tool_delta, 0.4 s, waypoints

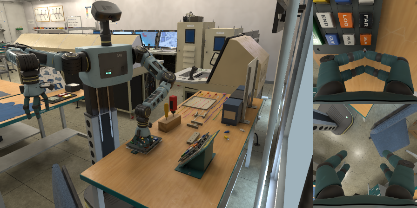R -532 358 886, 1 100 0, 7 0 -100, 78, tips 19 -47 131, 19 47 131, -19 47 131, -19 -47 131. L -88 661 1064, -4 100 -8, 85 -1 -52, 0, tips 19 7 109, 19 -8 109, -19 -6 108, -19 6 108. Base. Camera 703, 0 35 94, 100 1 0

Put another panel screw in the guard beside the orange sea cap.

R500500500500500500501t500500500i500500500m500500500r500499500 L494513508t500496498i500506496m500505497r500496497 B500500500
